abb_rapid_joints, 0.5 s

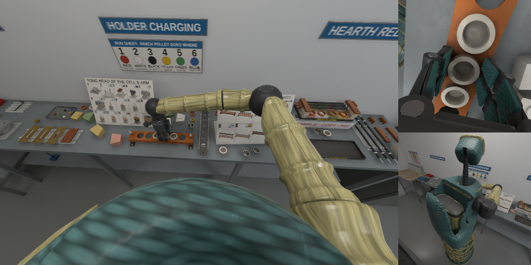R joints 82 -7 75 87 -97 -76 -4, 563 339 914, 0 -1 -100, 98 18 0, 48. Torso joints 799. Base. Camera 121 17 1638, 57 14 -81, 23 -97 0
MoveAbsJ [82.3,-6.9,74.9,87.3,-97.1,-76.1,-4.3], vmax, fine, tool0;
g_MoveTo 47.9;
Set_torso [799.4];
Set_base [0.0,0.0,0.0];

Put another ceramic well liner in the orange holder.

MoveAbsJ [83.1,-6.5,76.0,88.0,-96.4,-77.1,-4.2], vmax, fine, tool0;
g_MoveTo 56.8;
Set_torso [800.5];
